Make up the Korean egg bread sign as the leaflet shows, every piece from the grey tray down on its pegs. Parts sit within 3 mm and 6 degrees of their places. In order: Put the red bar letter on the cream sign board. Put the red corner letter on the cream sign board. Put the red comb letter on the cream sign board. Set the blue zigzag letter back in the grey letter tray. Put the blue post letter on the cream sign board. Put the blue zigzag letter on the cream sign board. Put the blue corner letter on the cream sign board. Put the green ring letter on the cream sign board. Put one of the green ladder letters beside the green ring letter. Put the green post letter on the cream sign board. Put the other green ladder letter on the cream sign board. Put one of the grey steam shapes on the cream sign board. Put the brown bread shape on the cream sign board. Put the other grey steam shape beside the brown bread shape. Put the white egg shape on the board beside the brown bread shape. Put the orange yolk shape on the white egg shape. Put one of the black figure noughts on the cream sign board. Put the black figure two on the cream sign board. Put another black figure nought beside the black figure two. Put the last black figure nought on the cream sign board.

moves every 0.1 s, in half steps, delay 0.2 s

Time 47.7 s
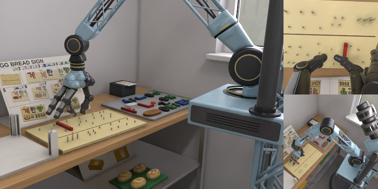C515 R443603574500600499430500429020t500477676i530621660m500520679r470622659e522449561

R591498604501498498500i500502499r500501499
R593500604501498498500r500505496
R591500604r500505496
R592500606500498500500r500502498
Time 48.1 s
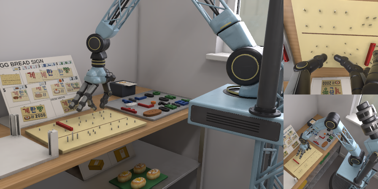C515 R461603594500600499431500428020t500477676i530625657m500520679r470621660e533445571

R591500604
R592500603501498498500r500501499
R591500604501498498500
R591500604e546498542
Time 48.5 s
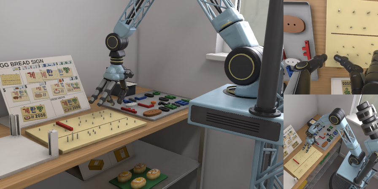C515 R479603615500600499432499427020t500477676i530625657m500520679r470622659e544443581

R591502604500498500500e546502542
R585502598r500502498e544504542
R580506592503498499500
R567514576
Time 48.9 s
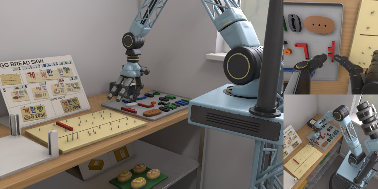C515 R497603636500600499433499425020t500477676i530625657m500520679r470624658e554444591

R552524558
R531530536
R515530517
R504518505500498500500
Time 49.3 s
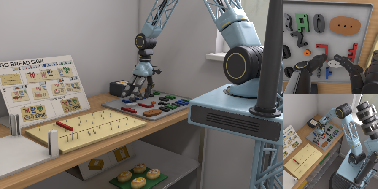C515 R510607650500600500434500425020t500477676i530625657m500520679r470623659e558447598

hold
R500500500
hold
hold
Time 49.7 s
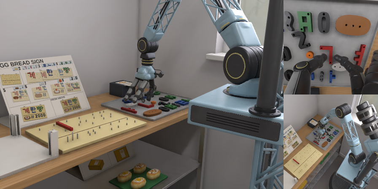C515 R511610651500600500434500425020t500477676i530625657m500520679r470623659e558448600

R497510501
R496520499
R496530499
R500530500
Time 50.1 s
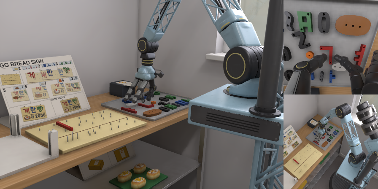C515 R511611651500600500434500425020t500477676i530625657m500520679r470623659e557449601

R503526499
R500518500
hold
R500504500
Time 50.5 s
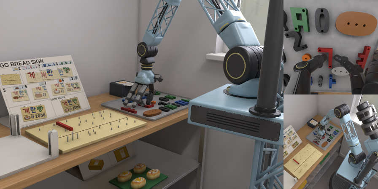C515 R511617651500600500434500425020t500477676i530625657m500520679r470623659e555452603

Rt500501500
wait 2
Rt500504500m500496500r500502498
Rt500505500m500494500
Rt500505500
Rt500505500m500494500
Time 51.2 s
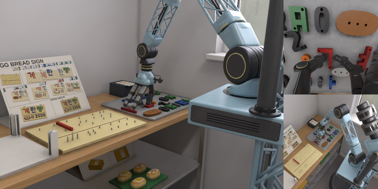C515 R510617651500600500434500425017t500479676i530625657m500519678r470623659e555452603

Rt500505500m500494500
Rt500501499m500498499
Rt500503498i500498502m500494497r500501499
Ri500495505r500498502
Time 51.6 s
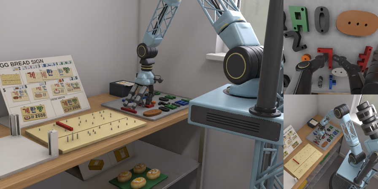C515 R510617651500600500434500425008t500482676i530625657m500514679r470622659e555452603

Rt500504499i500493506r500496503
Ri500494505r500496503
R501492498i500495504r500497502
R501476498i500495503
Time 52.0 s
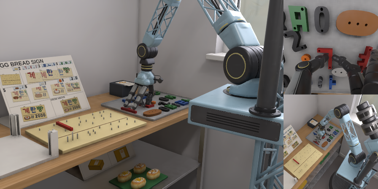C515 R510617651500600500434500425008t500482676i530619662m500513678r470616665e555452603

R494454491499506502500
R481436475499520502500i500496503r500503497
R465438452500538500500i500494504
R451456430500556500500
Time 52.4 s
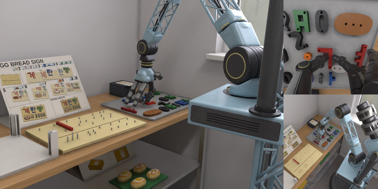C515 R509609649499600500430499428008t500482676i530613666m500513678r470611668e557447599

R442476416498566499500
R438490411498570499500
R436498409498570499500
R436500409498570499500
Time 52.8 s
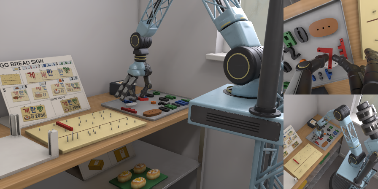C515 R498603634499600500407499464008t500482676i530608669m500513678r470609669e549442584

R437500412499568502500
R437500412499566502500
R436500414499566502500e449502426
R432500416500568500500e447506422
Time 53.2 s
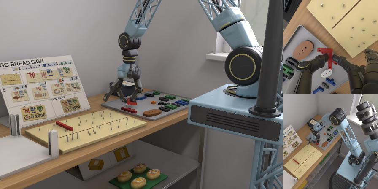C515 R484603614499600500401499517008t500482676i530608669m500513678r470609669e539441571

R429500417500570500500e449510423
R428500418498570499500
R426500421497570501500
R422500424499570502500
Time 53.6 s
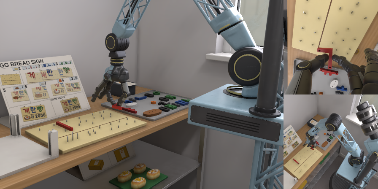C515 R472603600500600500418500557008t500482676i530608669m500513678r470609669e528443555

R420500425500570500500
R418500426500568500500
R415500429500568500500
R416500432500570500500
